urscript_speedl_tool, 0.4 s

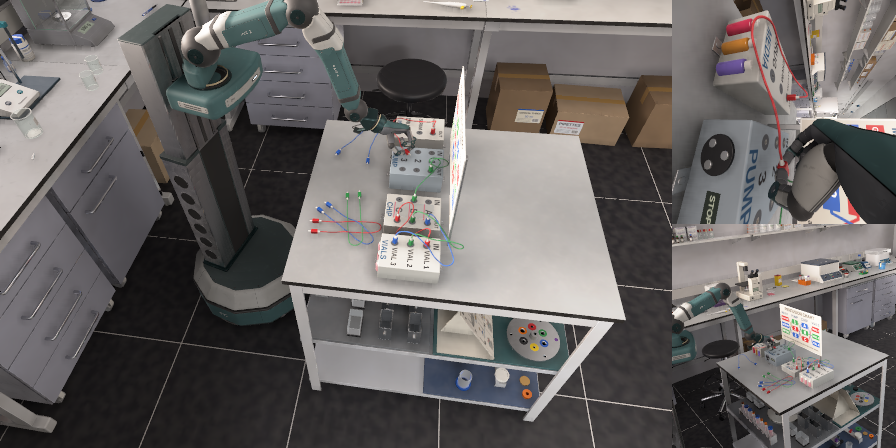R 195 1077 1222, 40 74 -54, 85 -8 52, 1, tips 18 34 106, 18 57 108, 7 44 64. Base. Camera 1173, -4 76 65, 100 5 0

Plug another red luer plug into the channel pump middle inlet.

speedl(in_tool([-0.017, 0.011, -0.021, 0.00, 0.39, 0.56]), a=5)
rq_move(255)
set_thumb([0.000, 0.000, 0.000])
set_index([0.000, 0.000, 0.000])
set_middle([0.000, 0.000, 0.000])
set_base([0.000, 0.000, 0.000])
